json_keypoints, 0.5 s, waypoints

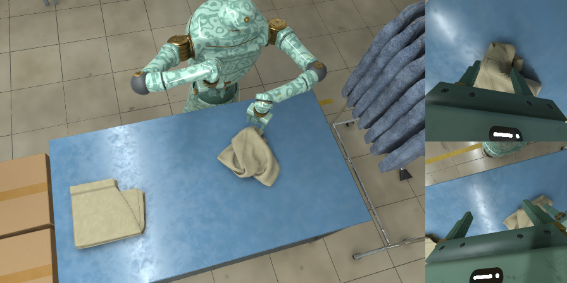R 377 -166 228, 0 0 -100, 0 100 0, 110. L 499 37 105, 0 -1 -100, 76 65 -1, 66. Base. Camera 1141 -436 1497, -39 16 -91, 27 96 6
{"right": {"points": [376.7, -166.3, 348.2, 376.6, -231.2, 228.2, 376.6, -101.2, 228.3]}, "left": {"points": [499.9, 38.0, 224.5, 532.1, 65.2, 104.2, 466.6, 9.4, 104.8]}, "base": [0.0, 0.0, 0.000]}

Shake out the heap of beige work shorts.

{"right": {"points": [376.8, -166.3, 348.2, 376.7, -231.3, 228.2, 376.7, -101.3, 228.2]}, "left": {"points": [502.0, 32.0, 169.1, 534.0, 59.2, 48.8, 468.6, 3.4, 49.4]}, "base": [0.0, -0.1, 0.000]}
